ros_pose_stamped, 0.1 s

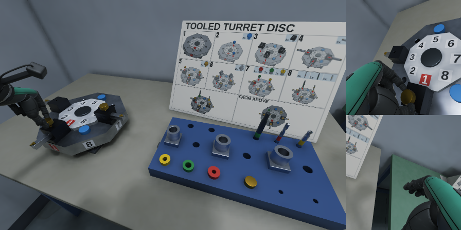R 372 -401 306, 0 1 -100, 90 -43 0, 96, tips 15 -12 123, 21 106 124, 4 106 125, -13 107 122, -28 104 102. L 351 508 103, 0 0 -100, -72 -69 0, 16, tips 17 -25 124, 15 -67 125, 7 -45 69, -10 -42 63, -22 -41 56. Base. Head 17 32. Camera 153 26 384, 72 25 -65, 29 -96 -5
right_pose: {position: {x: 0.3724, y: -0.4007, z: 0.3061}, orientation: {x: -0.844, y: -0.536, z: -0.002, w: 0.003}}
right_gripper: {position: 0.0960}
right_thumb: {thumb_x: 0.0150, thumb_y: -0.0120, thumb_z: 0.1231}
right_index: {index_x: 0.0211, index_y: 0.1056, index_z: 0.1242}
right_middle: {middle_x: 0.0040, middle_y: 0.1063, middle_z: 0.1253}
right_ring: {ring_x: -0.0125, ring_y: 0.1067, ring_z: 0.1216}
right_little: {little_x: -0.0281, little_y: 0.1044, little_z: 0.1022}
left_pose: {position: {x: 0.3507, y: 0.5082, z: 0.1028}, orientation: {x: -0.920, y: 0.391, z: 0.001, w: 0.001}}
left_gripper: {position: 0.0156}
left_thumb: {thumb_x: 0.0169, thumb_y: -0.0250, thumb_z: 0.1241}
left_index: {index_x: 0.0150, index_y: -0.0667, index_z: 0.1253}
left_middle: {middle_x: 0.0067, middle_y: -0.0445, middle_z: 0.0688}
left_ring: {ring_x: -0.0100, ring_y: -0.0417, ring_z: 0.0628}
left_little: {little_x: -0.0216, little_y: -0.0409, little_z: 0.0560}
base: {forward: 0.0000, left: 0.0000, turn_left: 0.000}
head: {pan: 0.300, tilt: 0.555}

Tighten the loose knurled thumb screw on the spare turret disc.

right_pose: {position: {x: 0.3725, y: -0.4008, z: 0.3060}, orientation: {x: -0.844, y: -0.536, z: -0.002, w: 0.004}}
left_pose: {position: {x: 0.3508, y: 0.5082, z: 0.1029}, orientation: {x: -0.920, y: 0.391, z: 0.001, w: 0.001}}
left_gripper: {position: 0.0000}
left_thumb: {thumb_x: 0.0150, thumb_y: -0.0388, thumb_z: 0.1209}
left_index: {index_x: 0.0169, index_y: -0.0524, index_z: 0.1221}
left_middle: {middle_x: 0.0066, middle_y: -0.0446, middle_z: 0.0683}
left_ring: {ring_x: -0.0101, ring_y: -0.0417, ring_z: 0.0630}
left_little: {little_x: -0.0210, little_y: -0.0410, little_z: 0.0551}
